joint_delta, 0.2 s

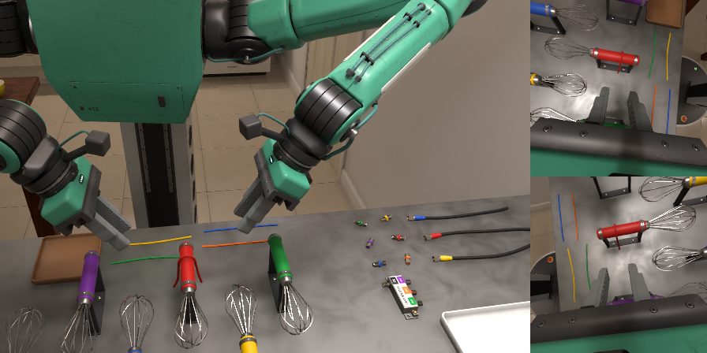R joints 92 25 -91 103 -75 59 -24, 521 71 153, -8 54 -84, 99 16 0, 29. L joints -39 117 33 121 129 -46 130, 492 256 165, 9 -54 -84, -99 -16 -1, 28. Torso joints 558. Camera 1064 266 643, -82 3 -57, 1 100 3

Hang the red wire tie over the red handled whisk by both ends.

done
